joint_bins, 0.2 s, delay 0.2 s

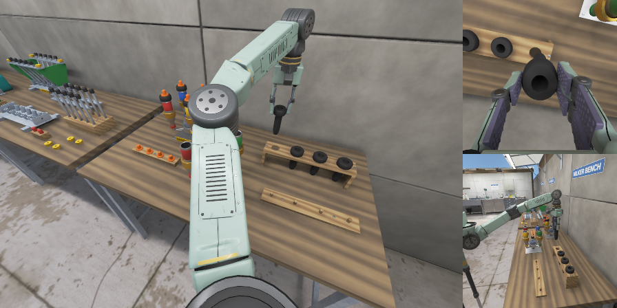R joints -21 111 82 53 77 109 149, 845 -83 289, 0 0 -100, 7 100 0, 44. Torso joints 617. Base. Head 8 42. Camera 239 11 593, 74 10 -67, 14 -99 0

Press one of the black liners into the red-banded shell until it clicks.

106 134 119 143 121 134 123 91 128 128 128 128 128 128
